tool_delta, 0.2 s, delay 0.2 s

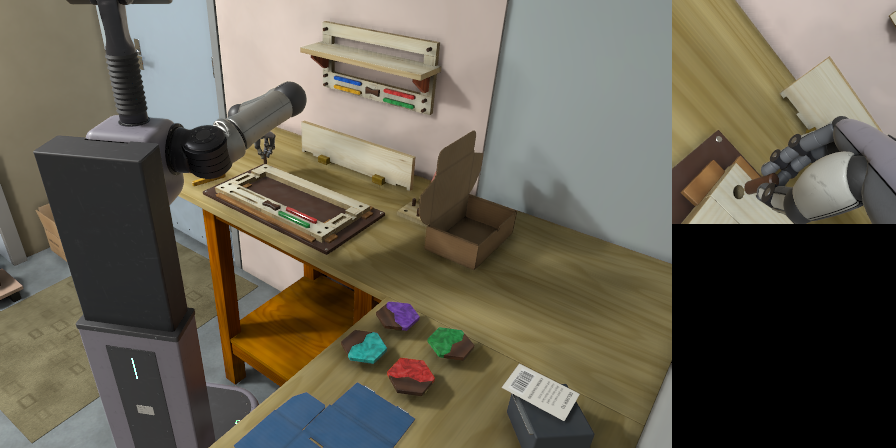R -231 769 1676, 4 100 5, 63 -6 77, 3, tips 13 29 104, 20 45 105, 6 45 105, -8 36 47. Base. Camera 1728, 0 53 85, 100 -1 0

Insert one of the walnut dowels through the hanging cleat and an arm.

R500499515504505500497t501510497i498493497m499495498r500500500 B500500500
